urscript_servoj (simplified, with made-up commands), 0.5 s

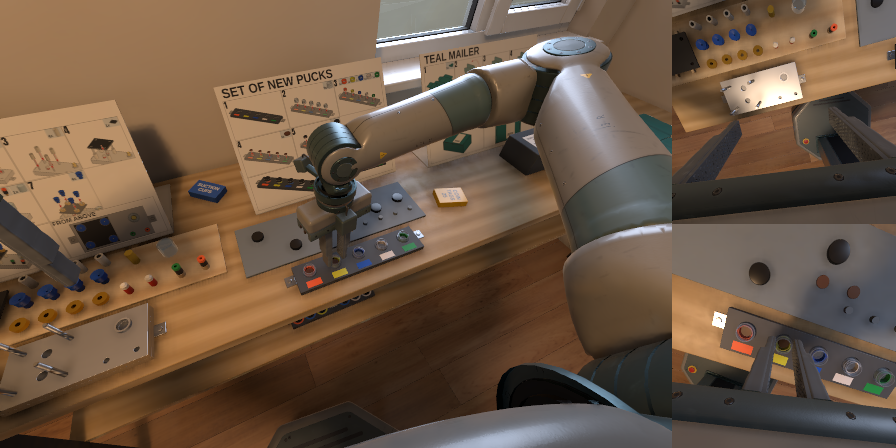R joints 95 34 -103 127 -94 79 -104, 461 -123 798, 0 0 -100, 29 -96 0, 25. L joints 111 62 -80 135 117 -103 76, 388 296 1014, 0 0 -100, 0 -100 0, 128. Torso joints 585. Camera 129 -22 1306, 62 -19 -76, -29 -96 0
right: servoj([1.6547, 0.6015, -1.8058, 2.2223, -1.6336, 1.3752, -1.8172])
right: rq_move(205)
left: servoj([1.9359, 1.0896, -1.3968, 2.3537, 2.0499, -1.7919, 1.3337])
left: rq_move(0)
set_torso([0.585])

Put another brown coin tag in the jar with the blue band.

right: servoj([1.6880, 0.6029, -1.7905, 2.0903, -1.5645, 1.3854, -1.9603])
right: rq_move(199)
left: servoj([1.9340, 1.0897, -1.3979, 2.3542, 2.0476, -1.7907, 1.3333])
set_torso([0.586])
